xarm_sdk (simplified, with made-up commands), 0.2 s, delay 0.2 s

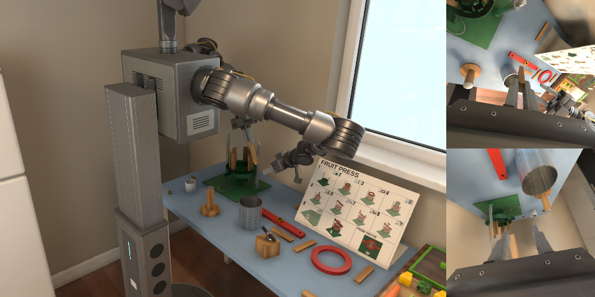R 374 -222 1017, 0 77 -64, -100 -1 -1, 46. L 423 -60 1082, 0 -45 -89, 31 -85 43, 11. Base. Camera -642 -1034 1667, 62 67 -40, 74 -68 1
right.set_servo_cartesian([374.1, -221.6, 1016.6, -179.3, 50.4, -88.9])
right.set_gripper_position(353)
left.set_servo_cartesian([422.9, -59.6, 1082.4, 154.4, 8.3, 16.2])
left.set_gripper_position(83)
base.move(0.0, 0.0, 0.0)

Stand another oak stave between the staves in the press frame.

right.set_servo_cartesian([320.1, -322.1, 968.9, -178.9, 38.0, -88.0])
left.set_servo_cartesian([440.3, -24.6, 1085.0, 166.1, 13.6, 43.2])
left.set_gripper_position(0)
